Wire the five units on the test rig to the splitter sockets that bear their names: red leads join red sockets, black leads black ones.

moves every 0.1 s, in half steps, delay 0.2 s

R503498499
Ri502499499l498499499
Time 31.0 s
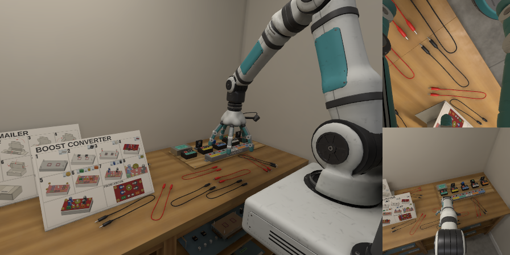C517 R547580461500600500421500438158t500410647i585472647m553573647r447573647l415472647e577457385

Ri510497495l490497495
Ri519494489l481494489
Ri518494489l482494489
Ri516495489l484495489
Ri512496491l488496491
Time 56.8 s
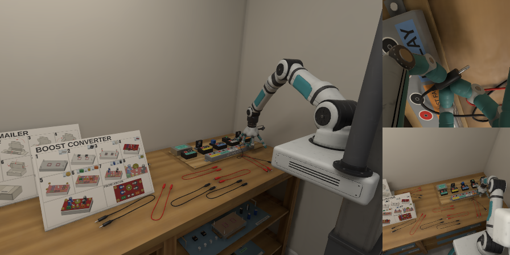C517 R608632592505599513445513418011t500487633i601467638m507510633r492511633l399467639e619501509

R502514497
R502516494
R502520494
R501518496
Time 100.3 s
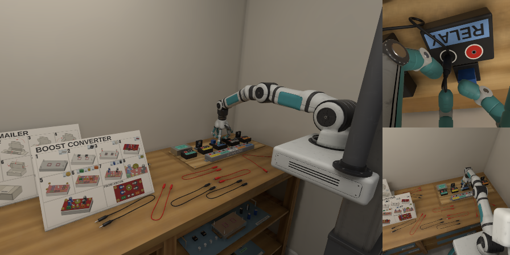C517 R559625608503599515416495553026t500481631i613464629m513517632r487517632l387464629e597529511

Rt500499501i503499497m500501500r500500501l499500499
Rt500497503i504499496m501502502l498499498
R501502498r498503503
R501514498r499502502l498499498
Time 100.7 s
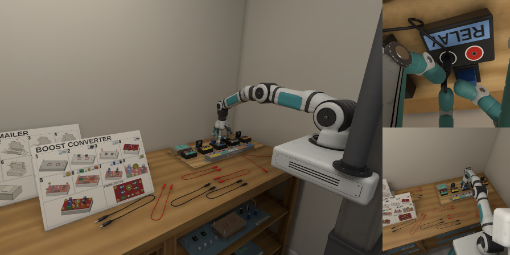C517 R559625608503599515416495553016t500485629i608465634m510513629r490514630l391465633e597529511

R502524497
R502528497i506498494
R503522499
R502516497
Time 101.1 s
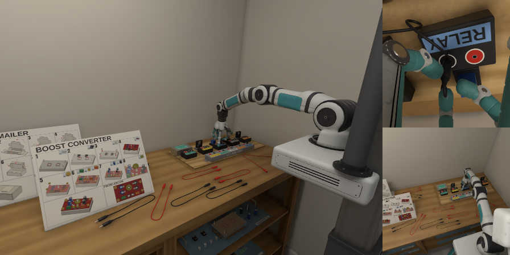C517 R559628608503599515416495553024t500481633i608465634m512516632r488516632l388464629e597532511

R502510497i504499496
Rr499503503
Rr499503504
Rt500501500i503499497r499503503
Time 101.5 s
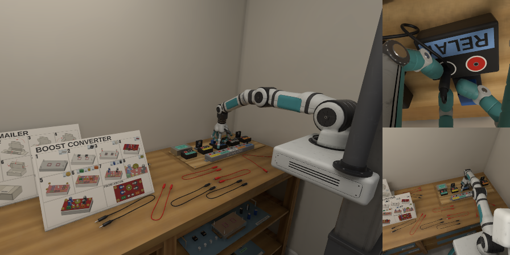C517 R559631608503599515416495553023t500480633i610464632m512516632r489515631l387463629e597535511

Rt500505500m498497500r501499502
Rr502498502
Rt500505500m497496500r502498502
Rt500505500m497496500r501498502
Rt500500499m497496500r501498502
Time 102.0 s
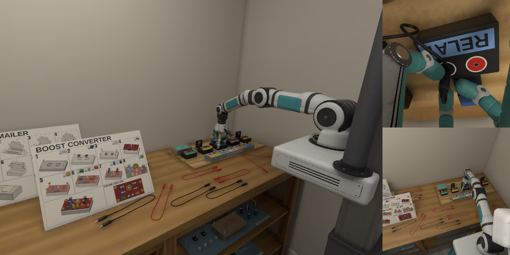C517 R559631608503599515416495553017t500484633i610465632m511515632r490513630l387463629e597535511

Rt500499499m497496500r499502502
Rt500499499m497496500
Rm497496500
Rm499498500
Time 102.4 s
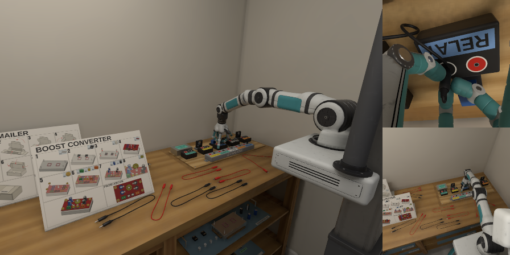C517 R559631608503599515416495553012t500485633i610465632m507510633r492511631l387463629e597535511

Rt500506496i502499498m497496496r502497499l502501502
Rt500513490i499500500m493491490r506492494l505502504
Rt500519484i496501503m490486484r510487489l506502505
R504494498i494502505l506502505
R502488497i495501504l506502505
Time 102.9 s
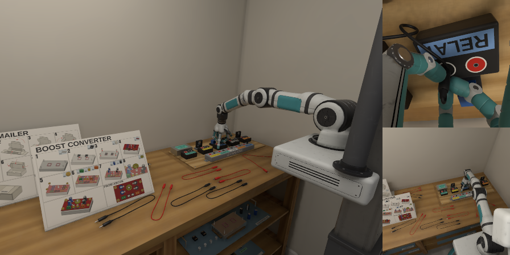C517 R559631608503599515416495553009t500486632i609465633m506508632r492511630l389464631e597535511

R501482498t500516486i497501502m491487487r508490492l506502505
R501476498t500518484m489486485r509489490l506502504
R503472499r509488489l506502504
R501476498i497501502m489485485l507502504
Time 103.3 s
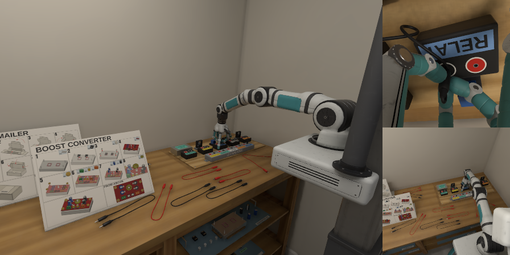C517 R559631608504599514416496553007t500487632i601467639m506508632r493509630l396467636e597534511

R501482498i496502503m490486486r508488489l507502504
R501482498t500514488i495502503m492489490r506491492l507502504
R502476497t500513489i497501502m492490491r506492493l507502503
R502472497i499500500l506502503
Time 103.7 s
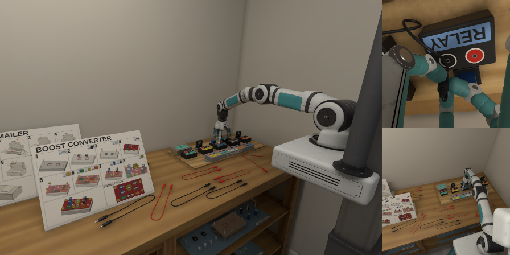C517 R559626608503599515416495553006t500487632i598468641m505507631r493510630l404469641e597530511

R501478498i499500500
R502492497
Ri497501501r506491493
Ri496501502
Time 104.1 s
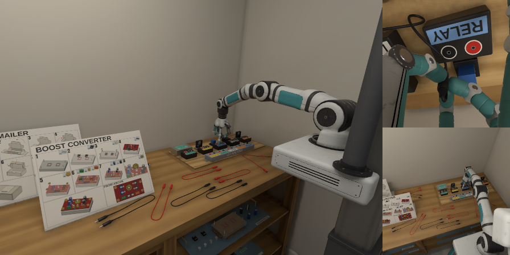C517 R559621608503599515416495553006t500487633i595469643m505507632r493510631l411471645e597527510

hold
R499496494498500499500i496501502
R492494490497500498500
R482496483498500496500
R477500477498502496500
